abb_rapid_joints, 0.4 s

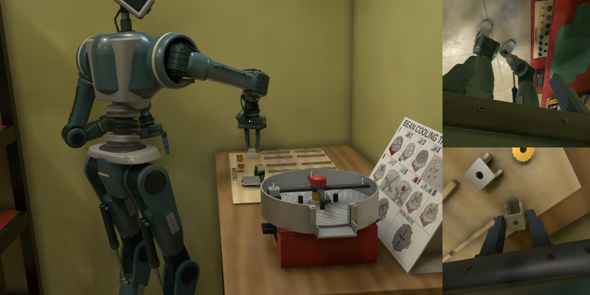R joints 70 21 -91 67 -105 75 -150, 536 -121 48, 0 0 -100, -30 95 0, 34. L joints -22 14 -12 135 22 -105 50, 227 156 37, 0 -24 -97, 44 -87 22, 110. Torso joints 486. Base. Camera -1033 -1442 549, 70 67 -24, 68 -73 -5
T_ROB_R: MoveAbsJ [69.5,21.0,-90.6,66.7,-104.8,75.4,-149.8], vmax, fine, tool0;
T_ROB_R: g_MoveTo 33.6;
T_ROB_L: MoveAbsJ [-22.2,14.1,-12.3,135.2,22.0,-104.9,49.9], vmax, fine, tool0;
T_ROB_L: g_MoveTo 110.0;
Set_torso [486.0];
Set_base [0.0,0.0,0.0];

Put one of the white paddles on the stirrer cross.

T_ROB_R: g_MoveTo 10.6;
Set_base [-0.1,-0.1,0.0];
